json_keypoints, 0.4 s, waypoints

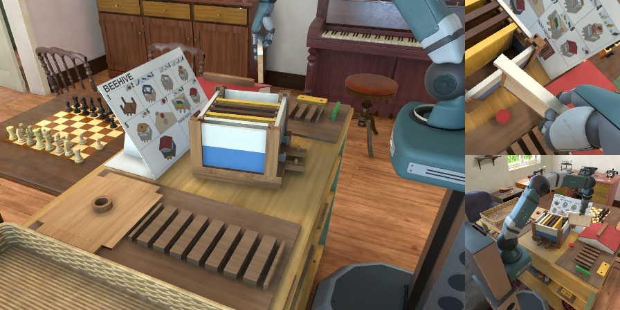R 563 -180 295, -58 -17 -80, 77 23 -60, 0, tips 24 76 97, 23 121 117, 5 40 64. Base. Camera 192 964 611, 35 -77 -53, -91 -42 0
{"arm": {"points": [632.2, -159.7, 390.5, 555.4, -182.6, 300.6, 570.8, -178.1, 288.6], "thumb": [24.3, 75.6, 97.4], "index": [22.6, 120.8, 117.0], "middle": [5.4, 40.2, 63.9]}, "base": [0.0, 0.0, 0.000]}

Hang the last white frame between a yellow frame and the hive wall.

{"arm": {"points": [629.9, -139.3, 394.6, 560.7, -179.7, 304.7, 574.5, -171.6, 292.7], "thumb": [24.6, 78.6, 93.9], "index": [22.2, 116.0, 119.5], "middle": [5.3, 40.4, 63.5]}, "base": [0.1, 0.0, 0.000]}
